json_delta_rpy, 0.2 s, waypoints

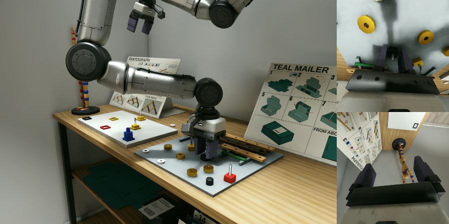R 494 237 396, 15 35 -93, -85 53 6, 94. L -4 18 35, 0 0 -100, 76 65 0, 31. Camera -702 146 336, 97 -3 -25, -3 -100 -1

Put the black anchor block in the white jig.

{"right": {"position": {"x": -0.1, "y": 0.5, "z": 0.1}, "rotation": {"roll": -0.3, "pitch": 0.3, "yaw": -0.3}}, "left": {"position": {"x": -0.6, "y": 0.0, "z": -7.0}, "rotation": {"roll": 0.4, "pitch": 0.0, "yaw": 0.5}}}
